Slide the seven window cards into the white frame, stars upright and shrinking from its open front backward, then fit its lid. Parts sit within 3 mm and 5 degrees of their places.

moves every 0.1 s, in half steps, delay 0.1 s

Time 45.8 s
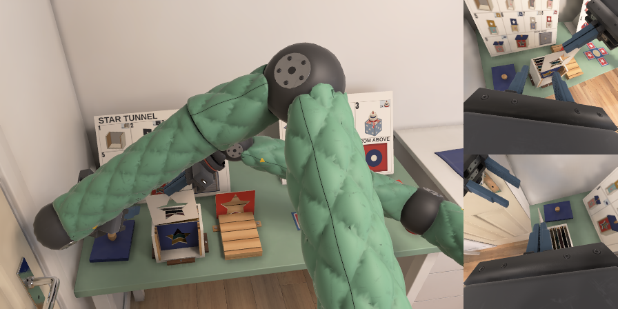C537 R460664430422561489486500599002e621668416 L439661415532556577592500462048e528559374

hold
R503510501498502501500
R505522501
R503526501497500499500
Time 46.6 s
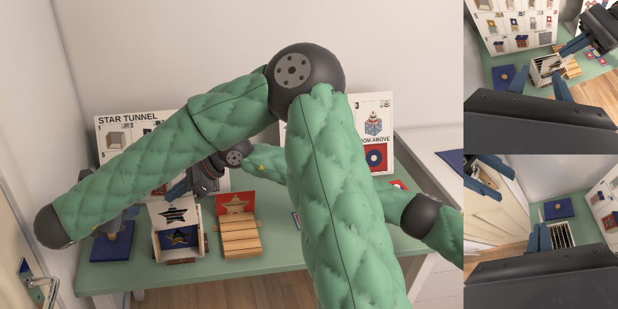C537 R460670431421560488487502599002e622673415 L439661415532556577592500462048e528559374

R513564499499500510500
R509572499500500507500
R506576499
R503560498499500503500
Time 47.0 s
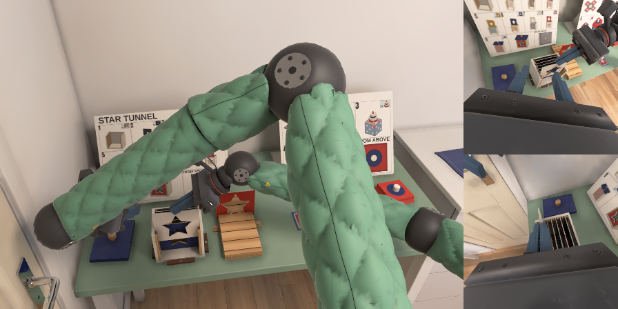C537 R462683431417555488487502599002e627684413 L439661415532556577592500462048e528559374

R503542498
R502522499
R502508499500500500517
hold
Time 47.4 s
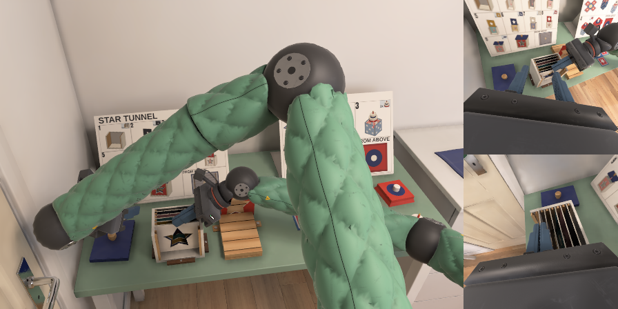C537 R462693431417554488487502599002e629690411 L439661415532556577592500462048e528559374

hold
hold
hold
hold
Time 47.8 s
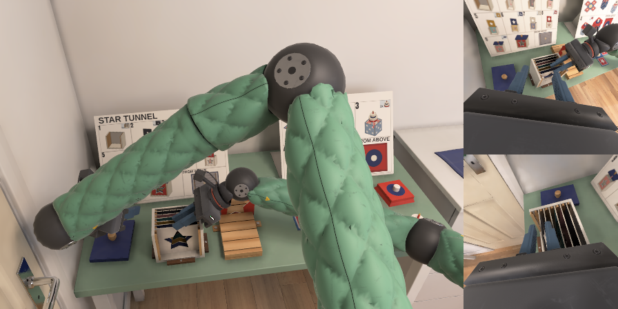C537 R462694431417554488487502599019e628690411 L439661415532556577592500462048e528559374

hold
hold
R503496498
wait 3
R512482497
R524470502
R547464521
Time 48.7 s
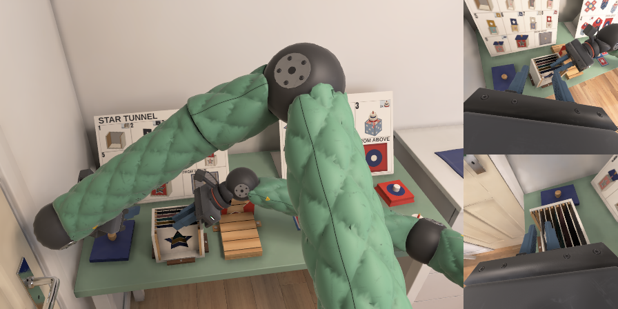C537 R463693431417554488487502599019e629690411 L439661415532556577592500462048e528559374

R565466541502500499500
R579476560
R583488570e548508507
R580498574
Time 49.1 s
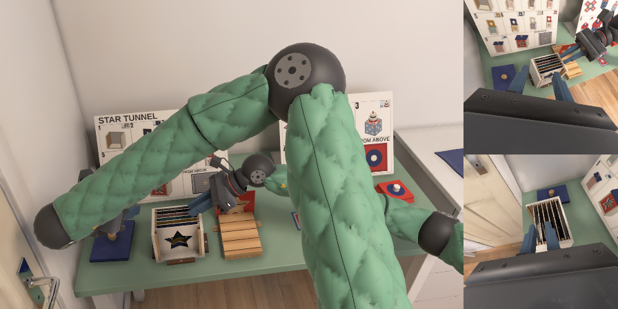C537 R475687439417555488487502599019e639688415 L439661415532556577592500462048e528559374

R581498575501500502500
R581496575503500501500
R581500575
R571516565
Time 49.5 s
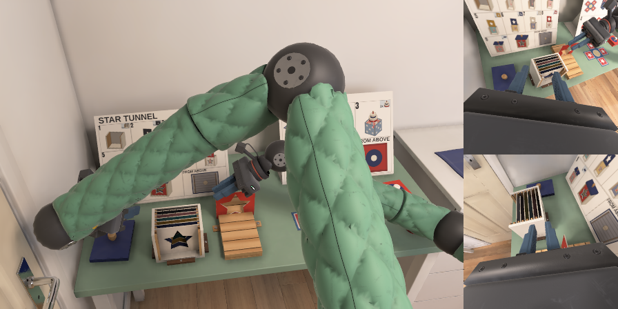C537 R491687455417554489487501599019e651689417 L439661415532556577592500462048e527559374

R560534555
R534540526
R516536512
R502520499
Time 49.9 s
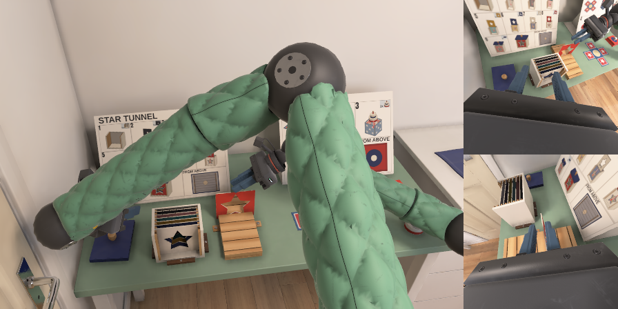C537 R503693466417554489487501599019e658691416 L439661415532556577592500462048e527559374

hold
hold
hold
R503496498500500500482
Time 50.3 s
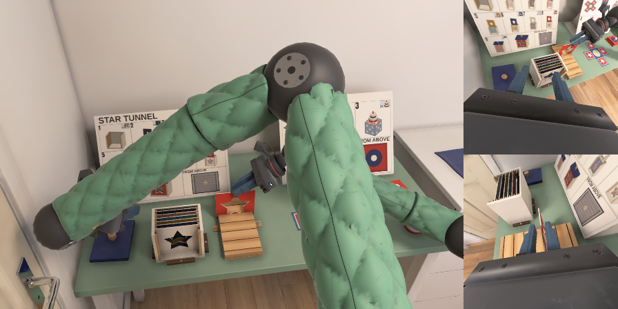C537 R503696466417555489487501599019e659693416 L439661415532556577592500462048e527559374

hold
hold
hold
R502494499
R502478499
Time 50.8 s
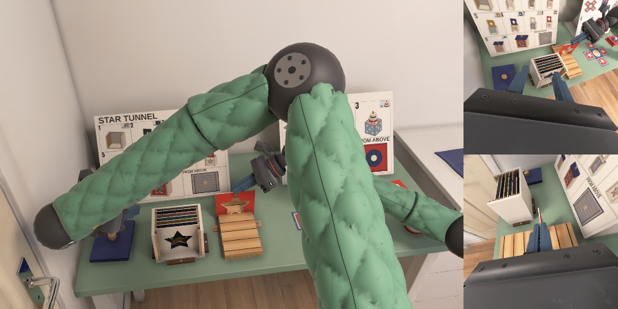C537 R503696466417555489487501599002e659693416 L439661415532556577592500462048e527559374

R501458497
R502428496
R502406496
R500390496
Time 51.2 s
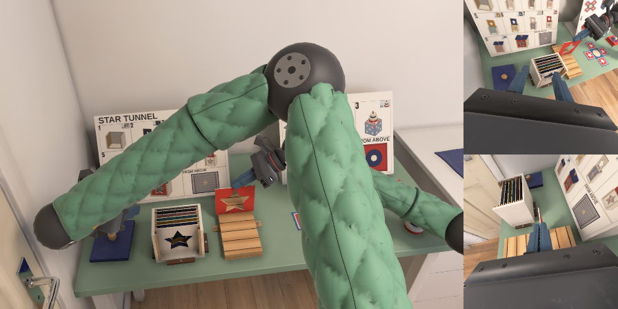C537 R503689466417555489487501599002e658689417 L439661415532556577592500462048e527559374

R491390489
R475400473
R455416455502500499500
R440450440502500496500
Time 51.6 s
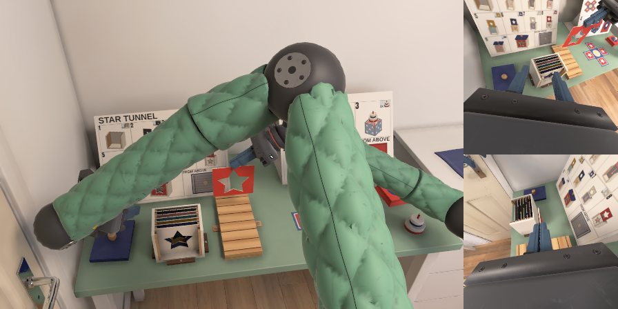C537 R500668464417555489487501599002e655677421 L439661415532556577592500462048e527559374

R428470429501500495500
R425494428500500496500e429494490
R423498424500500496500e423498487
R423506424500500496500
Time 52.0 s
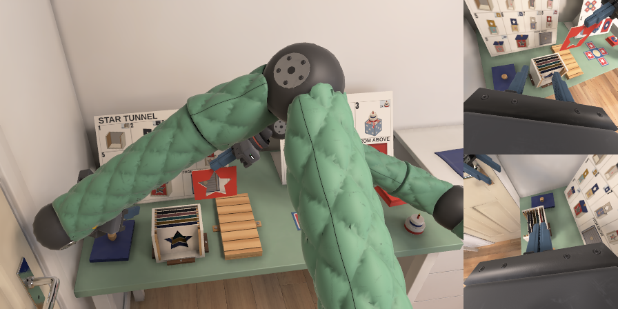C537 R486661451419557489487500599002e644671421 L439661415532556577592500462048e527559374

R423504424502500496500
R424504426502500496500
R428502429
R448500447501502497500
